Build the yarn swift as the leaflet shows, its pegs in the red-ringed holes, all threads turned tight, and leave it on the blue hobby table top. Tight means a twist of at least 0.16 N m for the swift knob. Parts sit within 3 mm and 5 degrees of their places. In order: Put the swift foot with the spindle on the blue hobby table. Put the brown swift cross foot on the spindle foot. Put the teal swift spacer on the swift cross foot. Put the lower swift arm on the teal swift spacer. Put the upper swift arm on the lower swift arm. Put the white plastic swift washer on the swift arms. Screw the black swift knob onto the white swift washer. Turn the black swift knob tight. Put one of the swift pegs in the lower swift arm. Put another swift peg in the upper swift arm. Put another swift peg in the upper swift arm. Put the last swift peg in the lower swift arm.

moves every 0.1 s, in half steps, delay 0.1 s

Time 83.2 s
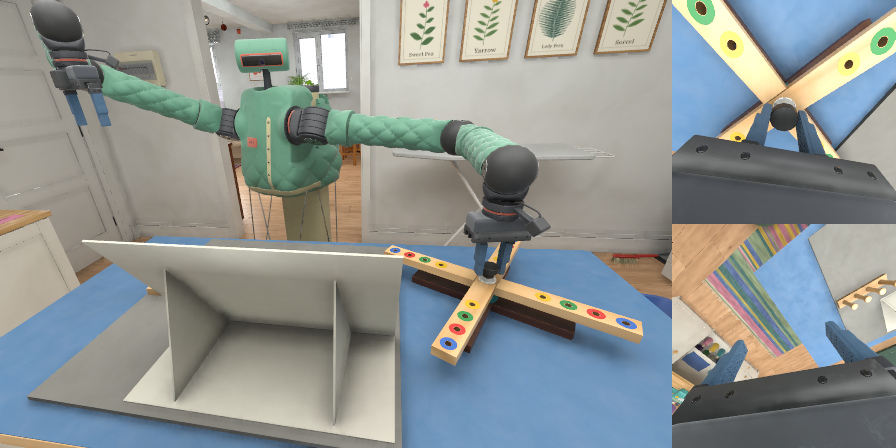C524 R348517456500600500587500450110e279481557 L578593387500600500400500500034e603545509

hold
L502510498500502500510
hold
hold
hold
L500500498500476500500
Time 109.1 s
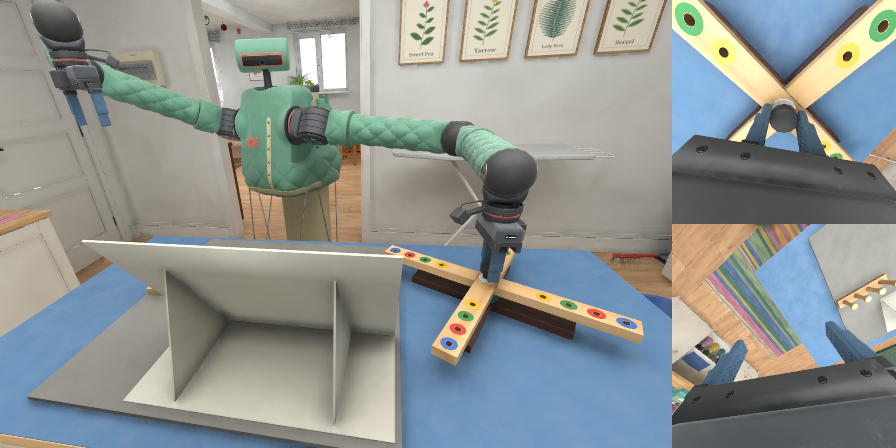C524 R348517456500600500587500450110e279481557 L578595387500600500520500598034e603546510

L500504498500612500500e500502500
L500504498500608500500
L500504498500608500500
L500506498500612500500e500502500
L500506498500608500500
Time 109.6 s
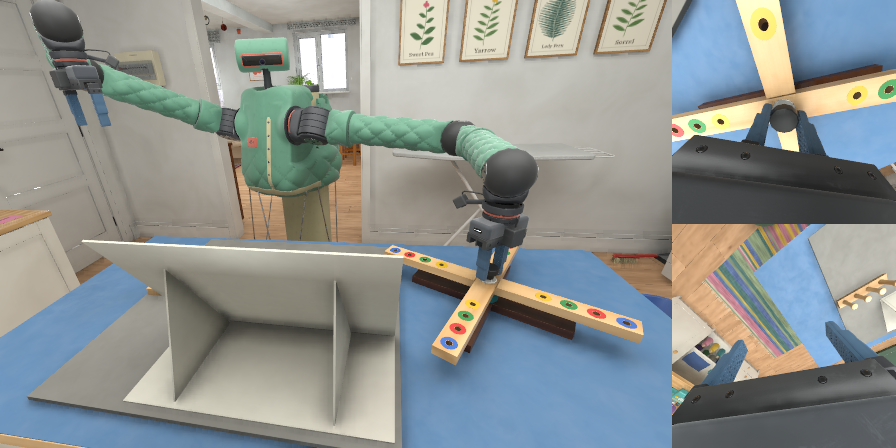C524 R348517456500600500587500450110e278481557 L578595387500600499594501533034e603545510

L500506498500610500500
L502506498500610498500e500504500
L502506498500612498500
L502506498500612500500
L502506498500608500500
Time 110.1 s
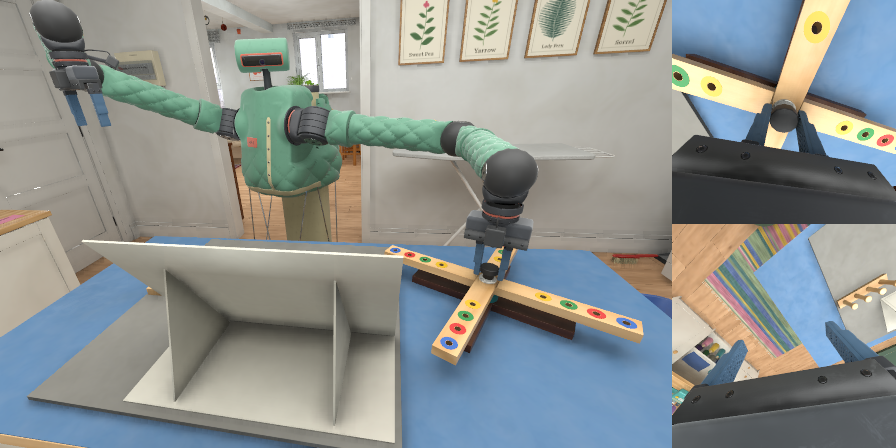C524 R348517456500600500587500450110e279481557 L578595387499600500577500437034e603546509

L502506498500608498500e500502500
L502506498500610498500
L502506498500594500500
L502508496500566500500
L502510496500546500500
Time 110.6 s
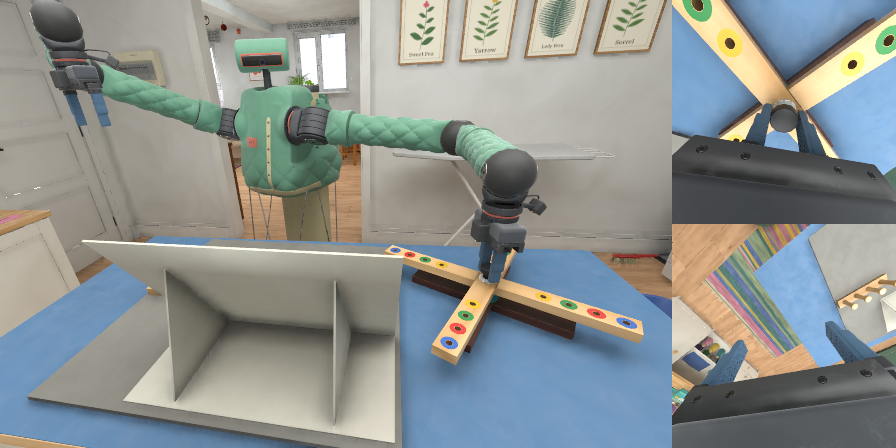C524 R348517456500600500587500450110e279481557 L578595387500600500492500400034e603545510

L502512496500540500500e500504500
L502512496500540500500e502508506
L502512496500540500500e502508506
L502512496500538500500
L502512496500538500500
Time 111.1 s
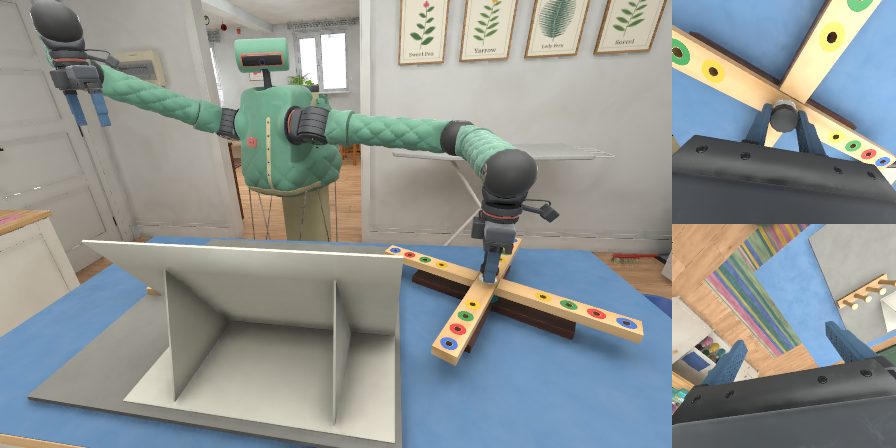C524 R348517456500600500587500450110e279481557 L578595387500600500459500409034e603545509

L502512496500540500500
L502512496500540500500
L502512496498542500500
L502512496498542500500
L502510498500532500500
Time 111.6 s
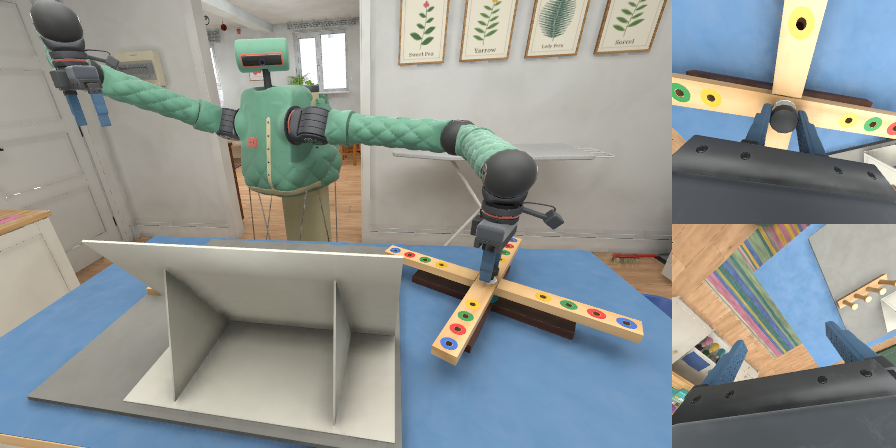C524 R348517456500600500587500450110e279481557 L578595387500600499430499428035e603545509

L502510498502518500500
hold
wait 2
L500510498500502500513
hold
hold
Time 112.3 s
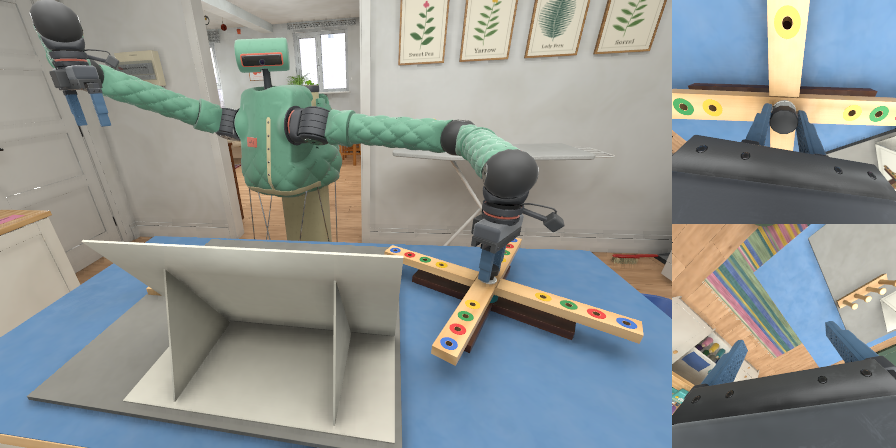C524 R348517456500600500587500450110e279481557 L578595387499600499423499436034e603545509

hold
L500504498
hold
L500492498
L500470498
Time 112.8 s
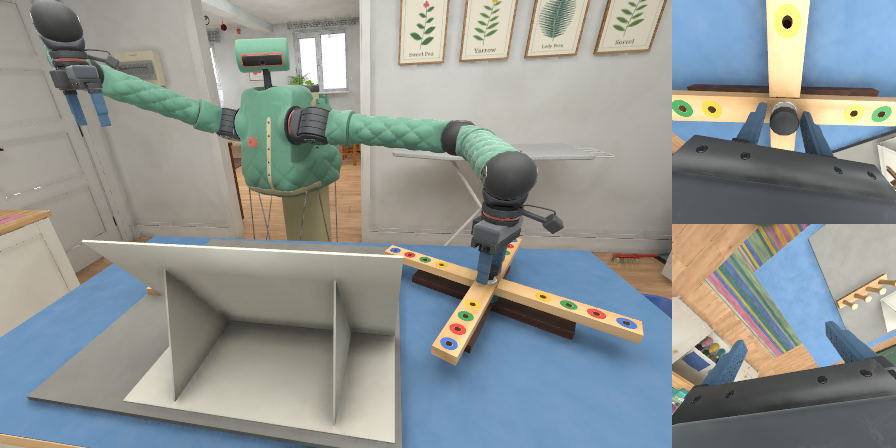C524 R348517456500600500587500450110e279481557 L578596387500600500423499437047e603545510

L496458498
L488460499
L466470499502498500500
L438478501e493498487
L414484502500498500500e491498483
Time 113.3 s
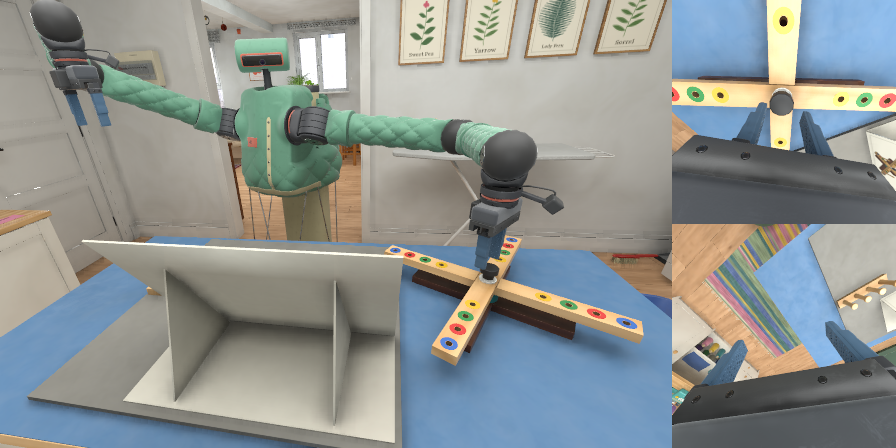C524 R348517456500600500587500450110e279481557 L573585388500600500423500436047e602544508

L401486505500496500500
L395490506
L395494506502496500500
L397494506500496500500
L393494506500496502500
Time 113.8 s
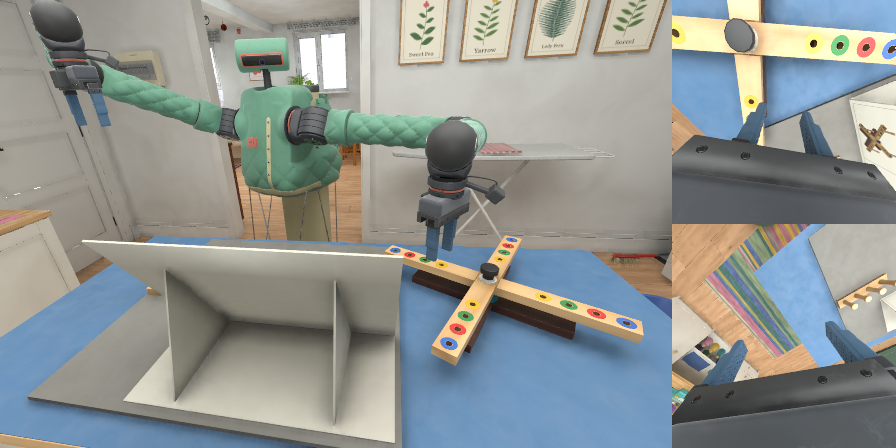C524 R348517456500600500587500450110e279481557 L546581390500600500425500434047e599540501

L393496506500496502500
L393496504502496500500
L393498506502496500500
L393498506500496502500
L393500506500496502500
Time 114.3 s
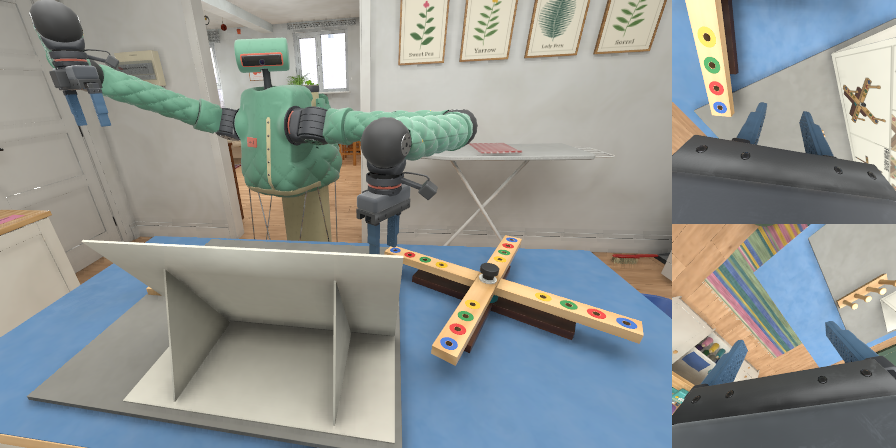C524 R348517455500600500587500450110e279481557 L517580392500600500428500431047e592534490

L397498506e459464453
L395498506502496500500
L397496506500496500500
L395502508500496500500
L397502506500496502500
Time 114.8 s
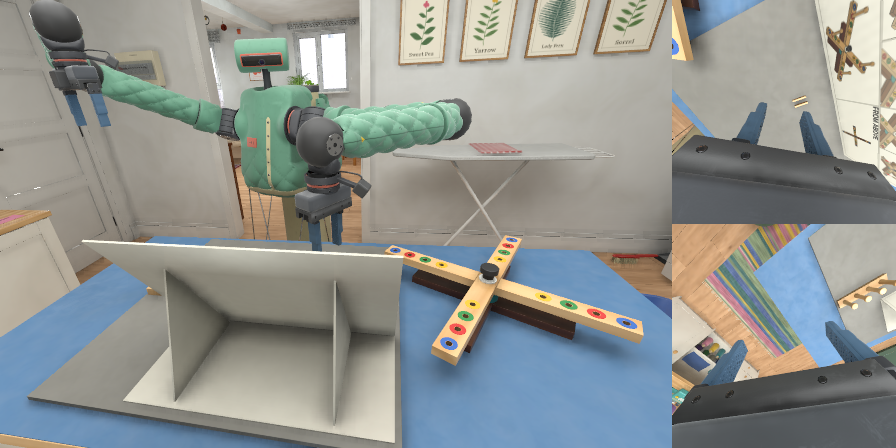C524 R347517455500600500587500450110e279481557 L491578394500600500430500429047e582526480

L395502506500496502500e440462447
L397502508
L397502508500496500500
L395504508
L397506508500496502500e426470450
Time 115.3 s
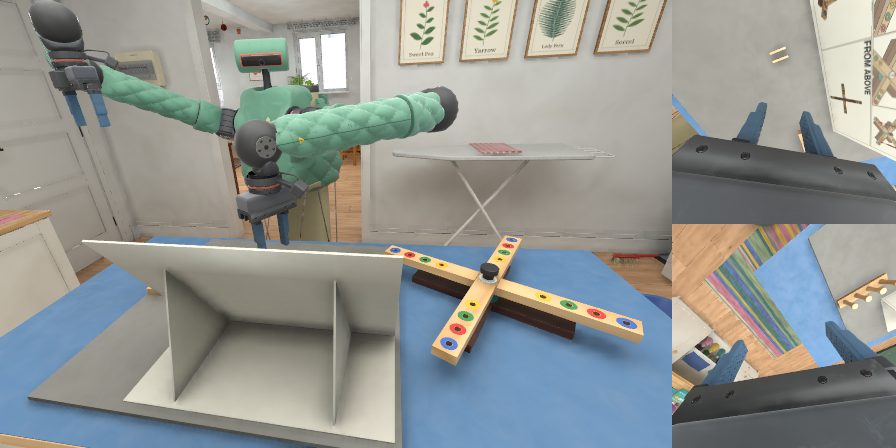C524 R347517455500600500587500450110e279481557 L459579397501600500433501426047e563517463

L397506508500496502500e421470452
L399508508500496502500e421476454
L403512509500496502500e419482456
L417514506e430484465
L444518504500498500500
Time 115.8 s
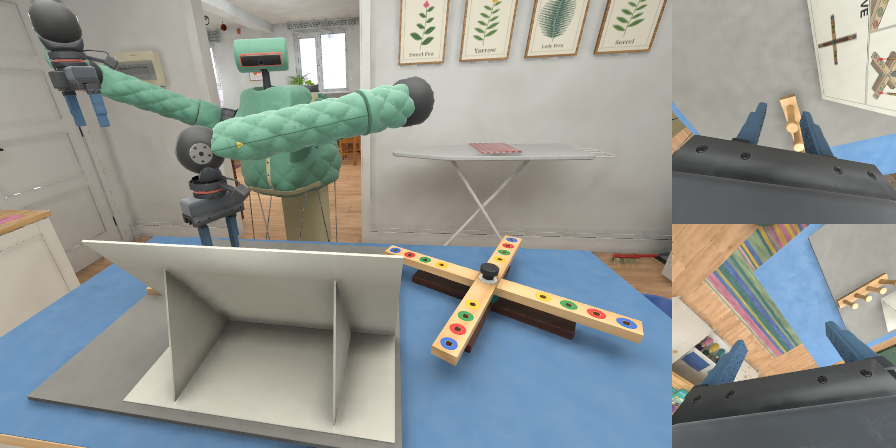C524 R347517455500600500587500450110e279480556 L434581399500600500435500424047e547512454

L470516504
hold
hold
hold
hold
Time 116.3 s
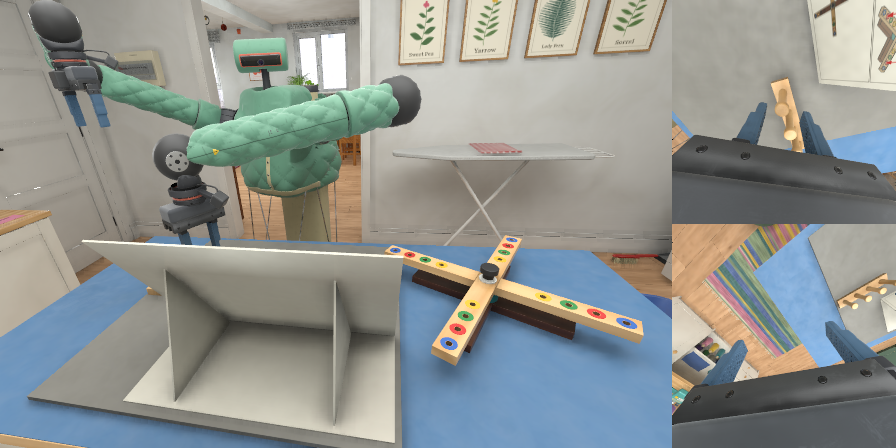C524 R347517455500600500587500450110e279480556 L426583399500600500436501423047e540512451

hold
hold
L504498502
hold
L504498502
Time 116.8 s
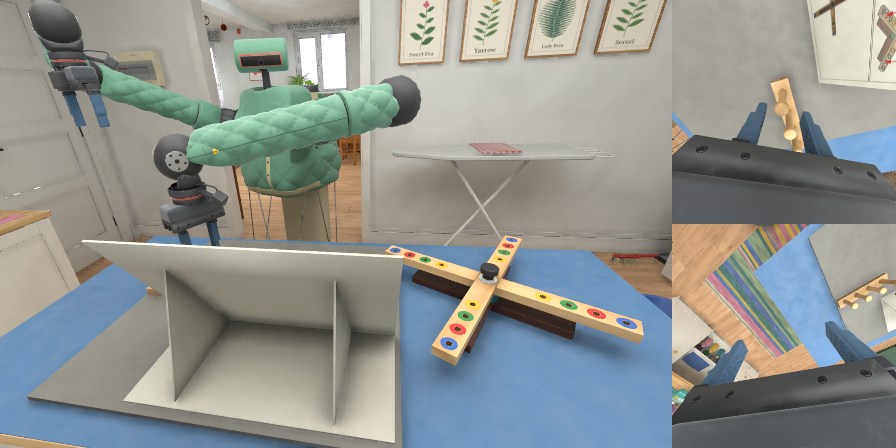C524 R347517455500600500587500450110e279481556 L426583399500600500436501423047e540512451

hold
hold
L502516502
L502532504498500502500
L502542504
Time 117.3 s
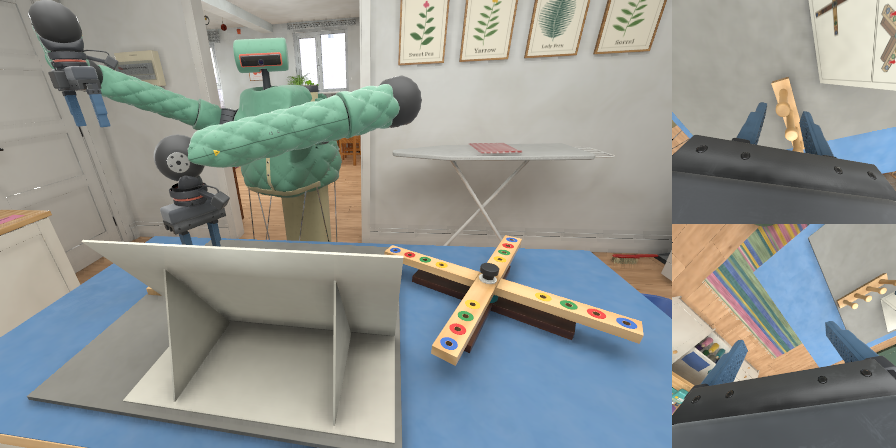C524 R347517455500600500587500450110e279481556 L426586400500600500436500423047e540513451

L504542502
L504538502e486504493
L502528500
L502514502
hold
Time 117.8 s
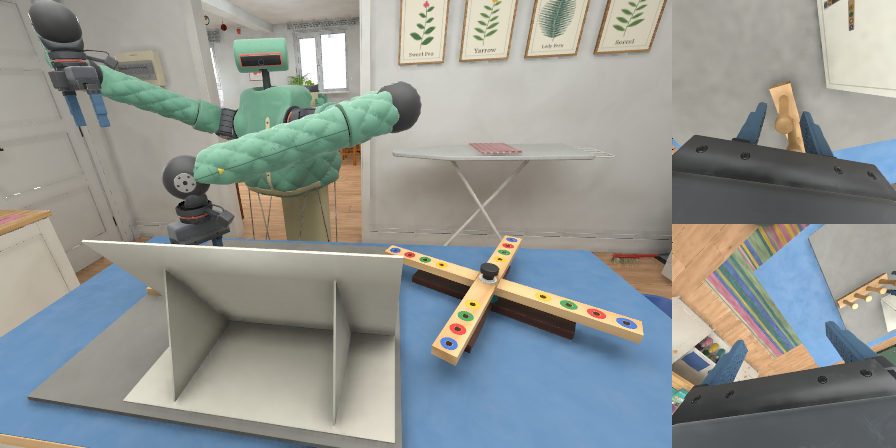C524 R347517455500600500587500450110e279481556 L426594400500600499436499423047e540515450

hold
L502500500
L502500500500500500460
L502500500500500500460
L502500500500500500460
L502500500500500500475
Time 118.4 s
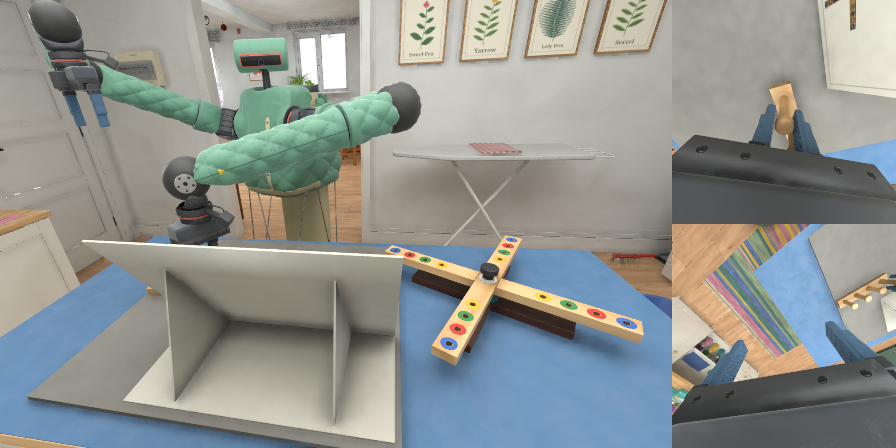C524 R347517455500600500587500450110e279481556 L426594400500600499436499423021e540516450

L502498500
L502480500
L506462500
L516462499
L531470494
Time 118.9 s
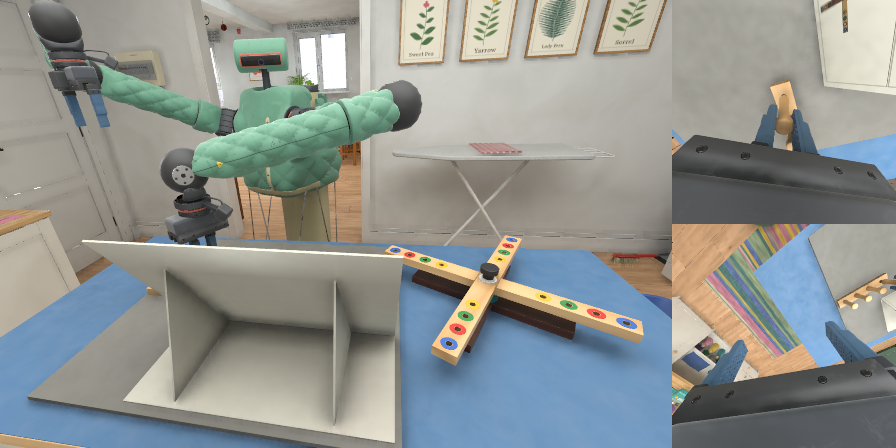C524 R347517455500600500587500450110e279481556 L426589400500600499436499423020e541515450

L559480488e535496519
L584484482e552502528
L600488480e562508535
L604490478e561510537
L608490478e561514539
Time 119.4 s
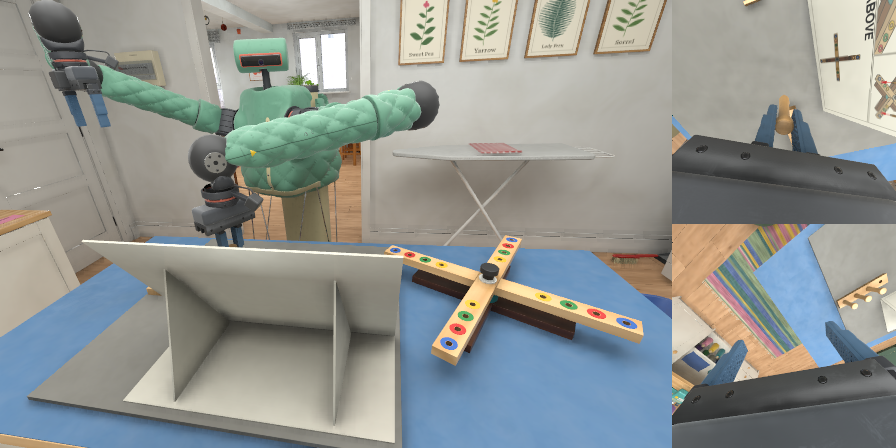C524 R348517455500600500587500450110e279481556 L448584395500600499436499423020e557516459

L606490478e557514538
L608492478e557518540
L608494478e553518540
L608494476e549518540
L608494476e543516537
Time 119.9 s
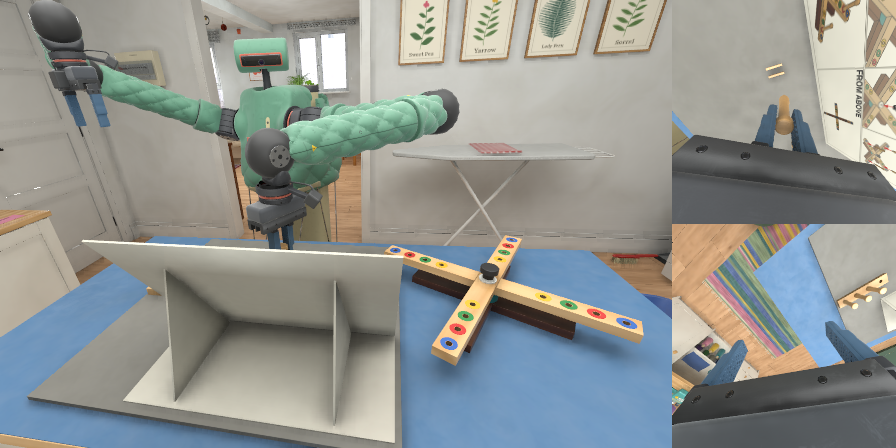C524 R347517455500600500587500450110e279481557 L474582390500600500436499423020e570521468

L608496476
L608496476
L606496478502498500500
L608498476
L608498476
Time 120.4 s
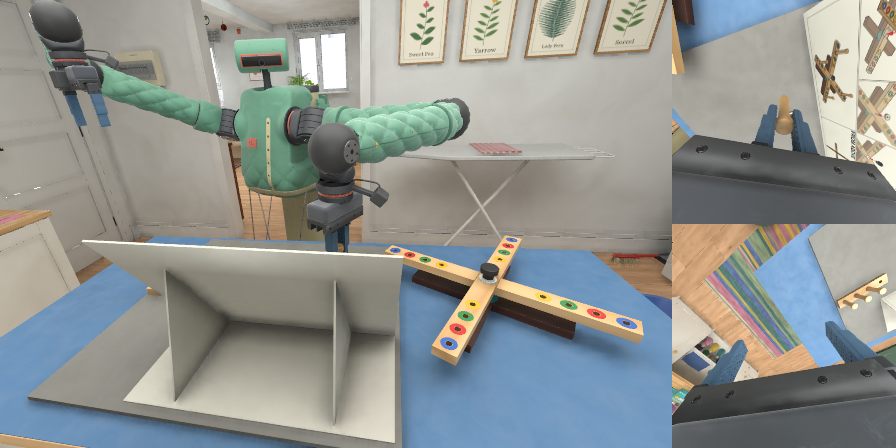C524 R347517455500600500587500450110e279481557 L505580383499600500437500423020e584528481

L608498476
L606498476
L606498476
L608500476
L606498476
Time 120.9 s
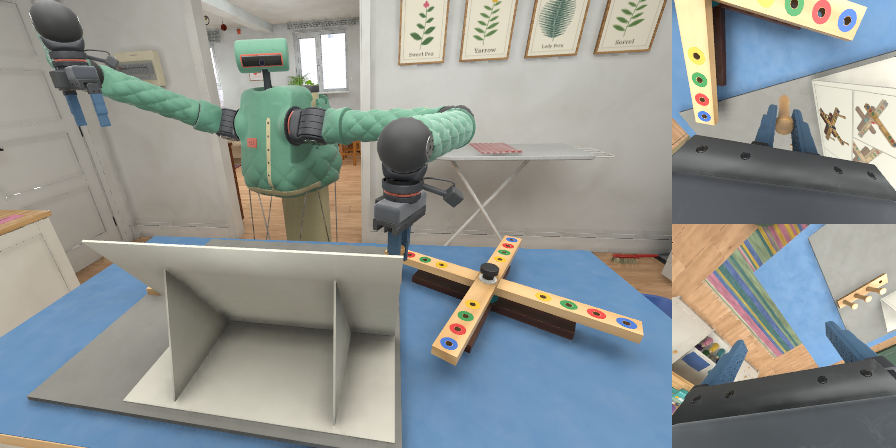C524 R348517455500600500587500450110e279481557 L534578377499600500437500423020e590533488

L604500476
L608500474
L608500474
L608502474
L606502476e502496504
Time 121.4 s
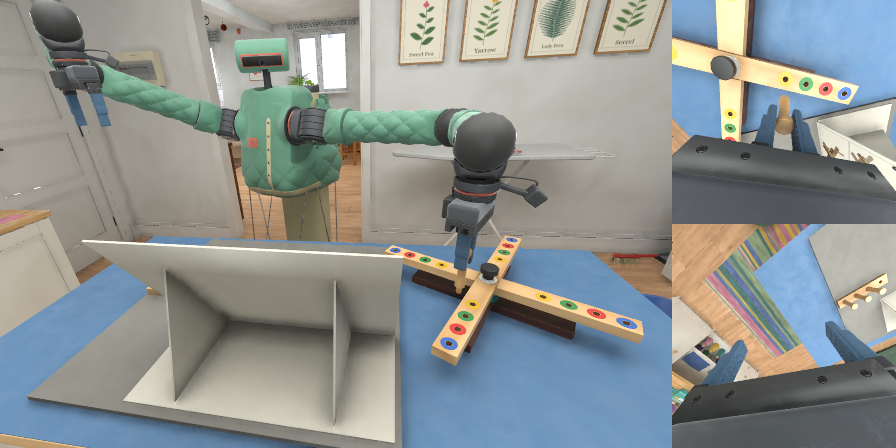C524 R348517455500600500587500450110e279481557 L562578371499600500437500423020e592534491

L608502476e498494500
L606502474e494492496
L604506474e491494489
L606504474e487488487
L604506474
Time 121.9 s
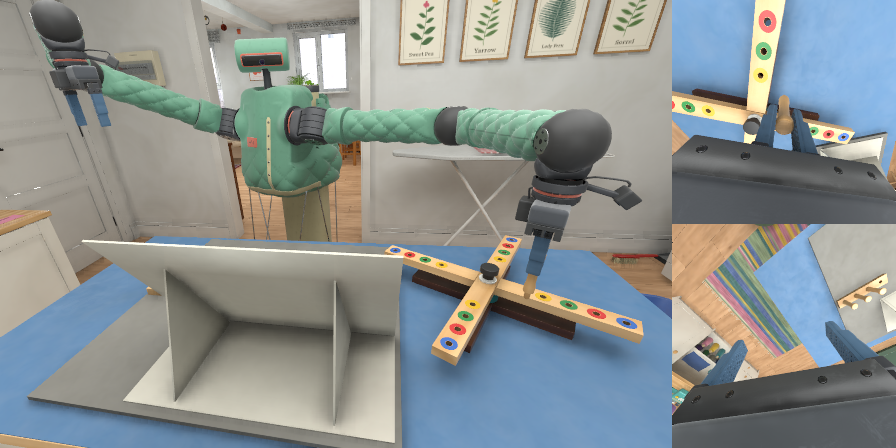C524 R348517455500600500587500450110e279481557 L588578365499600501437500423020e591533489

L602506474
L594512477
L574514481
L549514486
L525510490
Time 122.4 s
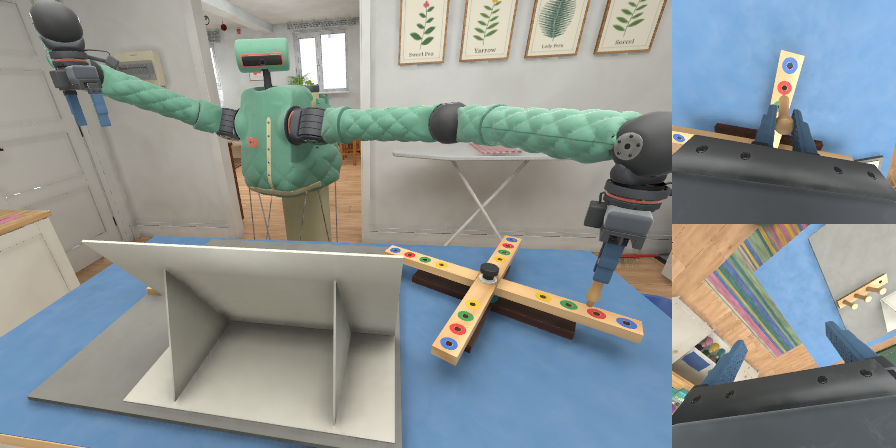C524 R348517455500600500587500450110e278481557 L612579360499600500437500423020e583529481

hold
L500504496500500498500
hold
hold
L500508496
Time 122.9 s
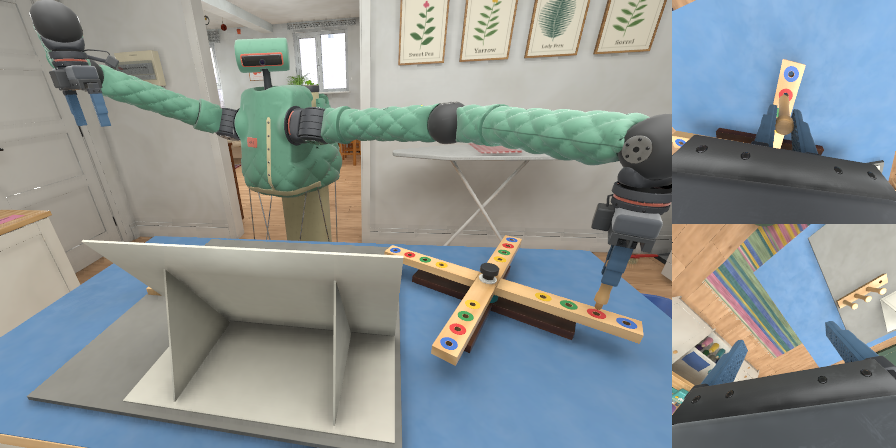C524 R348517455500600500587500450110e278481557 L613580360500600500437500422020e583529480

L502510496
L502510498
hold
hold
hold
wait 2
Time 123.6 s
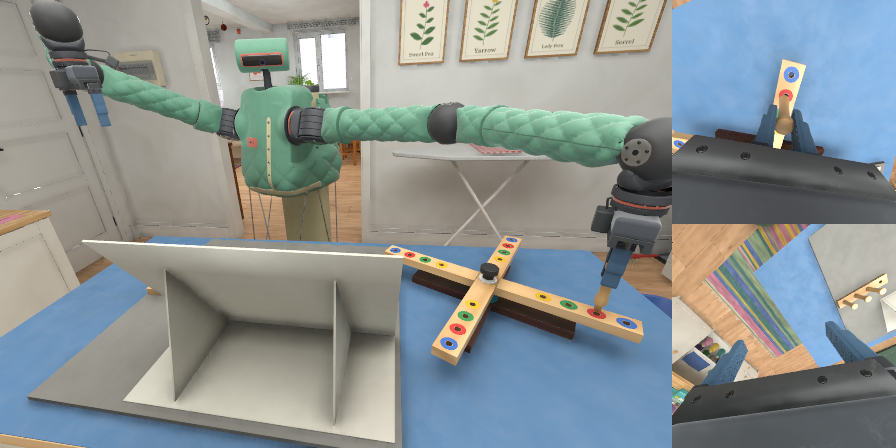C524 R348517455500600500587500450110e279481557 L613581360500600500437500422020e583529480

L500506496
hold
L500506496
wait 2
L502508496498500500500
L500514496
L500518496
